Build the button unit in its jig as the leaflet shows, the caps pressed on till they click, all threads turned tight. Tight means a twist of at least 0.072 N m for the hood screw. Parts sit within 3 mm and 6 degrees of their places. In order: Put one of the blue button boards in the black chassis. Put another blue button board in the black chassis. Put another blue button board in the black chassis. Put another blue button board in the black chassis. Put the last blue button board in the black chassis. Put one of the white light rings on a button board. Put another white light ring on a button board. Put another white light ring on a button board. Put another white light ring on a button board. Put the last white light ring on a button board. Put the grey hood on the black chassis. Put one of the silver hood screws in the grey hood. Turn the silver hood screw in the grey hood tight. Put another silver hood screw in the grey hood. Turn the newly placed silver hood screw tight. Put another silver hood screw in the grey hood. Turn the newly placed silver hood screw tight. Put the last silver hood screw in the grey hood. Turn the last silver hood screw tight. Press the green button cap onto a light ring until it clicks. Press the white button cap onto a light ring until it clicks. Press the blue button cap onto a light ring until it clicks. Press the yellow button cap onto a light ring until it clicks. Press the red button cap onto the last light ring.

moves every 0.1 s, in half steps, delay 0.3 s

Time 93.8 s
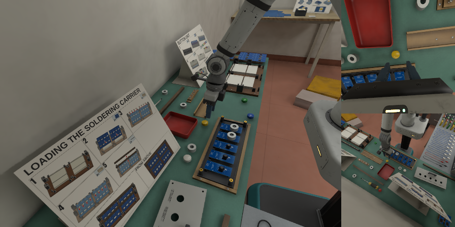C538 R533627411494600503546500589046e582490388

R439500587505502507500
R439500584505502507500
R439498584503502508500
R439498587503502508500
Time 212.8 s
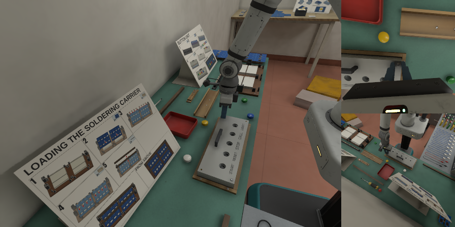C538 R551633411500600500519500598018e585490393

R500498500500390500500
R502500499500392500500
R500500500502392499500
R501500502502390499500
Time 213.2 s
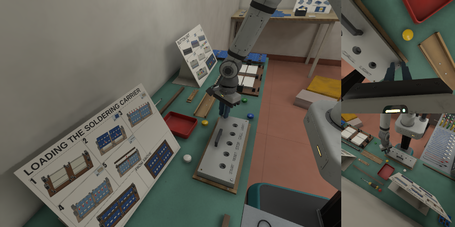C538 R551633412500600500440500580018e585490393

R500500500500390500500
R500500500500390500500
R500500500500390500500
R500498500500398500482
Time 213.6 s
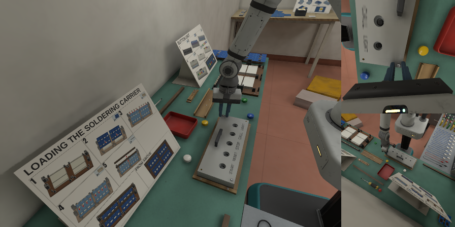C538 R551633412500600500400500510018e585490393

R500498500500432500500
R500500500500468500500
hold
R500500500500498500500
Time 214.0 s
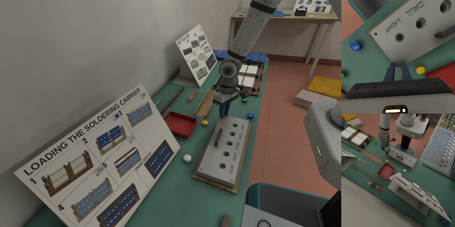C538 R551633412500600500424500435018e585490393

hold
hold
hold
hold
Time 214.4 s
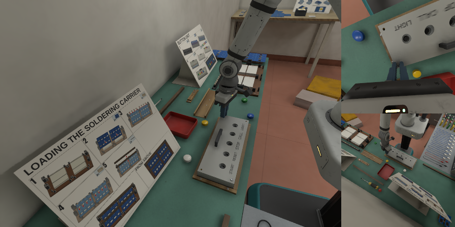C538 R551633411500600500435500424008e585490393

R500500500500546500500
R500500500500592500500
R501500502500608500500
R501500502500610500500
R503500500500610500500
R503500500500610500500
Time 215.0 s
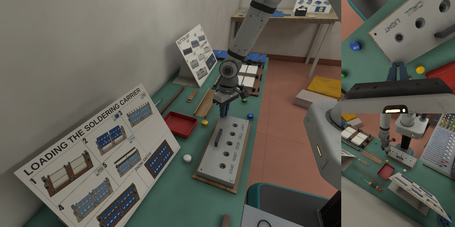C538 R551633411500600500413500451008e585490393

R503500500500610500500
R503500500500608500500
R506500501500608500500
R506500501500610500500
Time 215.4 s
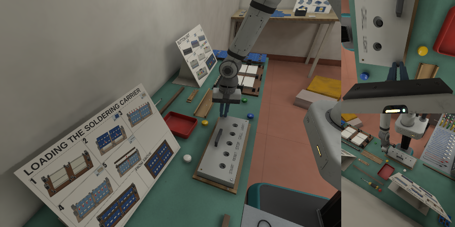C538 R550633411500600500405500531008e585490393

R504500499499610498500
R506500498499610498500
R506500498499610498500
R506500498497610500500
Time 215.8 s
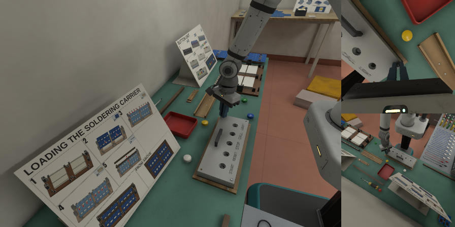C538 R550633412499600501458499591008e585490393

R506500498497608500500
R505500497499608498500
R505500497499610498500
R505500497497610500500
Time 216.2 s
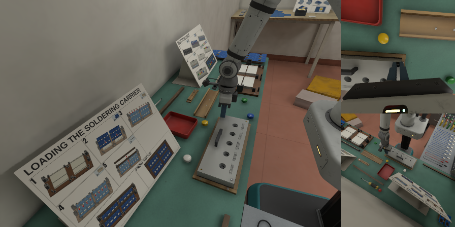C538 R550633412499600501540500592008e585490393

R504500495498610501500
R504500495498610501500
R504500495497608500500
R504500495497608500500
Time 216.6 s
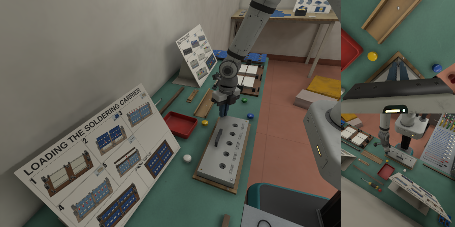C538 R550633412500600501594500533008e584490393

R502500496499610498500
R502500496500610500500
R502500496498610501500
R500500497498610501500
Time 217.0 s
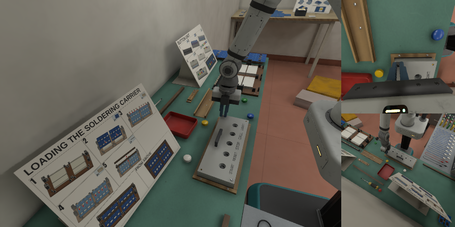C538 R551633412500600500588500453008e585490393

R500500497500608500500
R500500497500602500510
R500500497498570501500
R500500500498532501500
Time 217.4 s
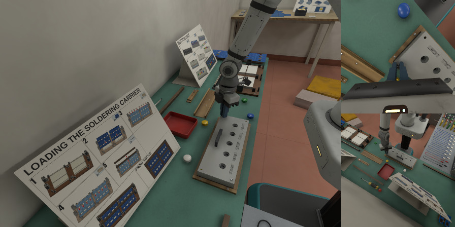C538 R551633412500600500524500403008e585490393

R500500500500510500500
R500500500
hold
hold
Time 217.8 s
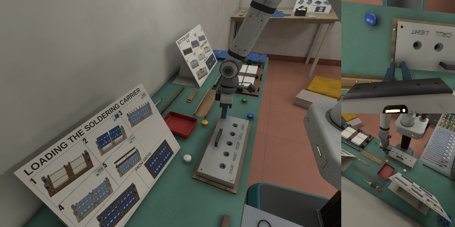C538 R551634411500600500472500404018e585490393

hold
hold
R500498500500454500500
R500498500500408500500
R500500500500392500500
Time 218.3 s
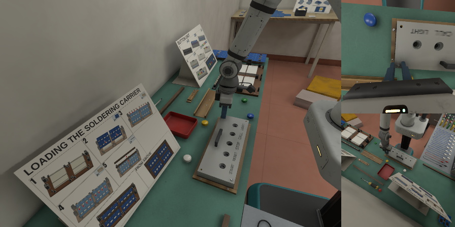C538 R551634411500600500471500404018e584490393

R500500500500390500500
R500500500500390500500
R500500500500392500500
R502500499502392499500
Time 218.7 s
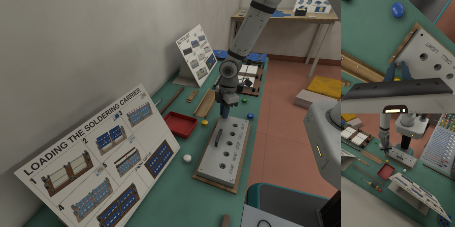C538 R551634411500600500535500406018e584490393

R500498500502390499500
R500498500500390500500
R500500500500390500500
R500500500500390500500
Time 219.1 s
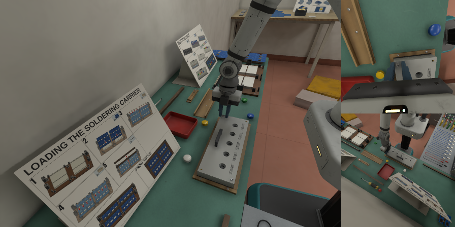C538 R551634411500600500593500462018e584490393

R502500499500390500500
R501500502500392500500
R500500500502392499500
R500500500502390499500
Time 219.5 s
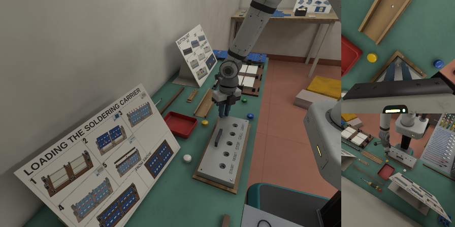C538 R551633411500600500590500543018e585490393

R502498499500390500500
R500498500499390498500
R500500500502390499500
R500500500500392500500
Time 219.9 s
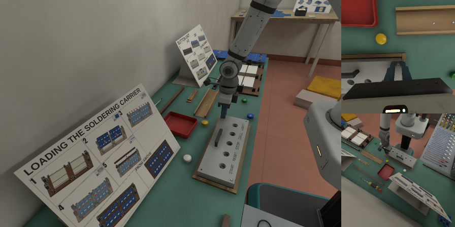C538 R551634411500600500529500596018e584490393

R500500500500392500500
R500500500500390500500
R500500500500390500500
R500498500500390500500
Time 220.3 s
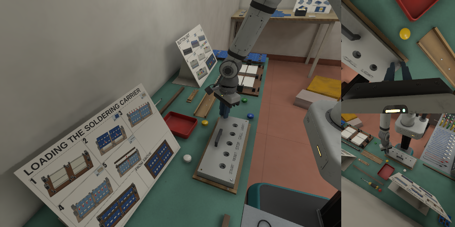C538 R551633411500600500449500586018e585490393

R500498500500390500500
R500500500501392502500
R500500500501392502500
R501500502502390499500
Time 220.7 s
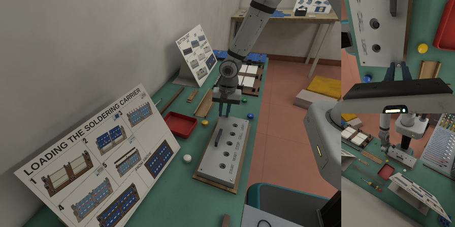C538 R551633411500600500402500520018e585490393

R500500500502396499482
R500500500500432500500
R500498500500468500500
hold
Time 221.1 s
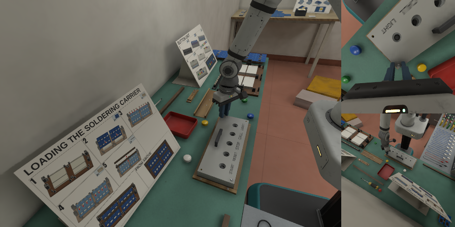C538 R551633412500600500419500442018e585490393

hold
hold
hold
hold
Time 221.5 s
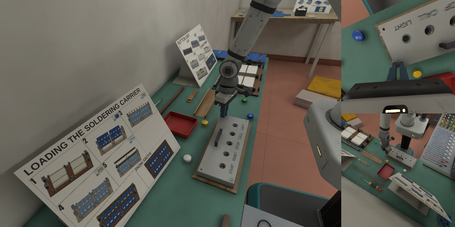C538 R551633412500600500434500425008e584490393

R502500499500546500500
R502500499498592501500
R502500499498608501500
R502500499500608500500
R503500500500608500500
R503500500500610500500
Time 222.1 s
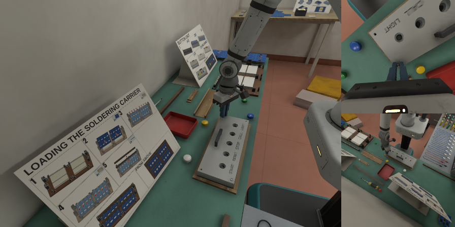C538 R551633411500600500413500451008e585490393

R503500500499610498500
R504500499499610498500
R504500499499610498500
R504500499499608498500
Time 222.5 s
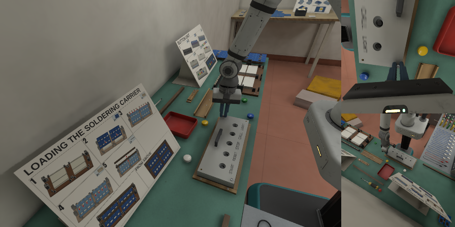C538 R551633411499600500405499531008e585490393

R506500498500608500500
R506500498500610500500
R506500498497610500500
R506500498497608500500
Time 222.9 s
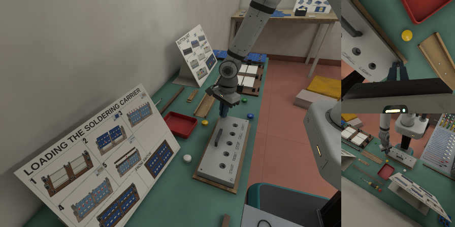C538 R550633412500600500458499591008e584490393

R507500495497608500500
R507500495497610500500
R507500495497610500500
R505500494497610500500
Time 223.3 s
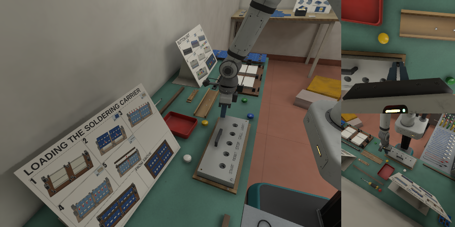C538 R550633412499600501539500592008e585490393

R504500495497610500500
R504500495497608500500
R504500495497608500500
R504500495497610500500
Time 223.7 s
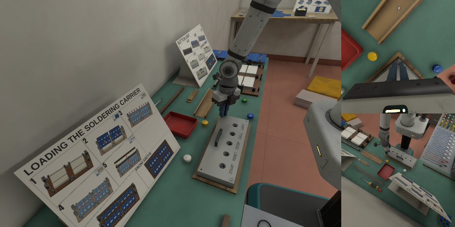C538 R550633412499600501594501533008e585490393

R504500495497610500500
R502500496498608501500
R502500496498608501500
R502500496499610498500
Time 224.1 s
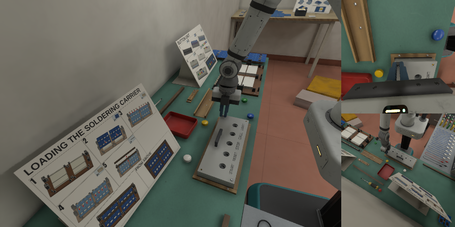C538 R551634412500600501588501453008e584490393

R500500497499610498500
R500500497498602501510
R500500497498568501500
R502500499500532500500
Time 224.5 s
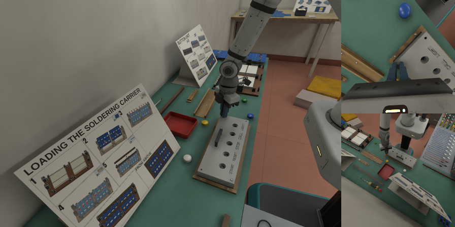C538 R551634412500600501525501403008e584490393

hold
R500498500500502500500
hold
hold
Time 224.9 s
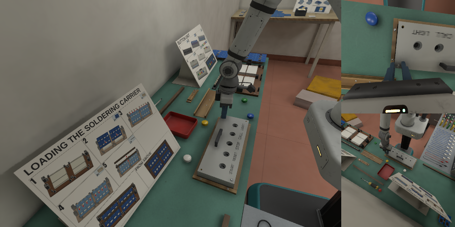C538 R551634411500600500473500404018e584490393

hold
hold
R500500500500454500500
R500500500500408500500
R500500500500392500500
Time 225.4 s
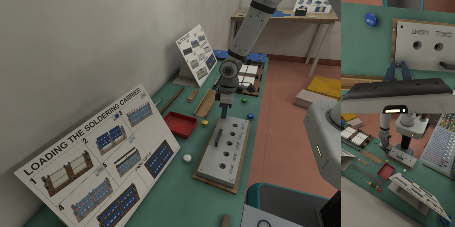C538 R551633411500600500472500404018e584490393

R500500500500392500500
R500500500500390500500
R500500500500390500500
R500498500500390500500
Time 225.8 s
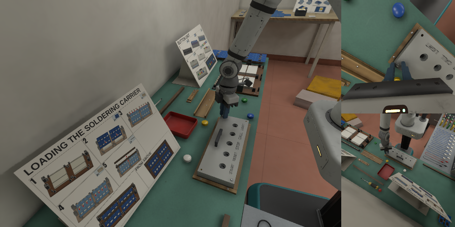C538 R551634411500600500536500407018e584490393

R502498499500392500500
R502500499502392499500
R500500500502390499500
R500500500500390500500
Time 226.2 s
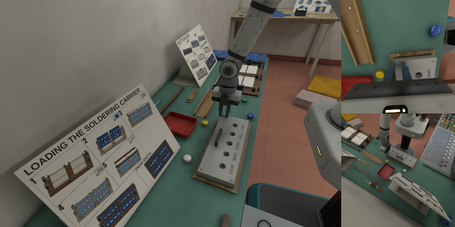C538 R551633411500600500593500464018e585490393

R500500500500390500500
R500500500500390500500
R500500500500392500500
R500498500502392499500
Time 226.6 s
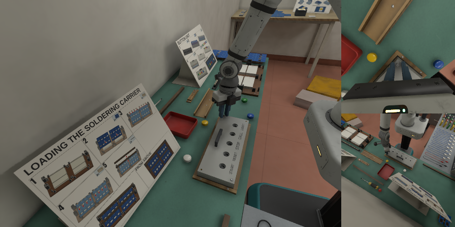C538 R551634411500600500590500544018e585490393

R500498500502390499500
R500500500500390500500
R501500502500392500500
R500500500502392499500
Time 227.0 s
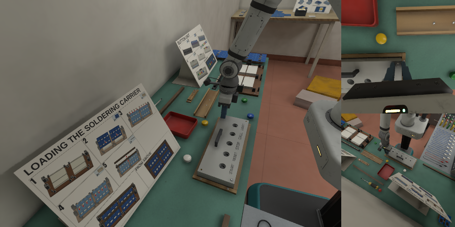C538 R551633411500600500528500596018e585490393

R502500499502390499500
R500500500500390500500
R500498500500390500500
R500498500500392500500
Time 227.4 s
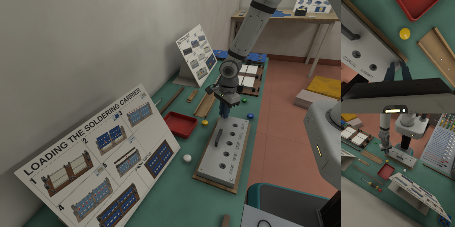C538 R551633411500600500449500586018e585490393

R500500500500392500500
R500500500500390500500
R500500500502390499500
R500498500502390499500
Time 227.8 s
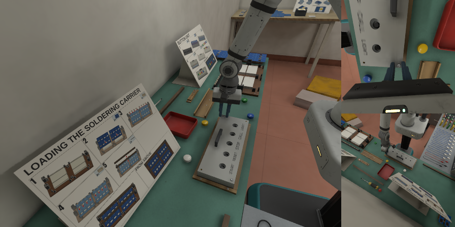C538 R551633411500600500402500520018e585490393

R500500500500398500482
R500500500498432501500
R500500500500468500500
hold
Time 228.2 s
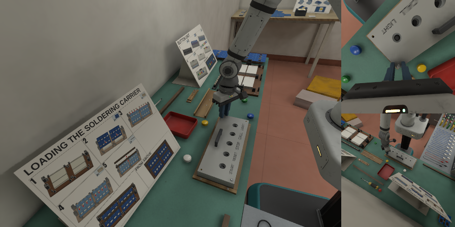C538 R551633411500600500419501441018e584490392

R500498500500498500500
hold
hold
hold
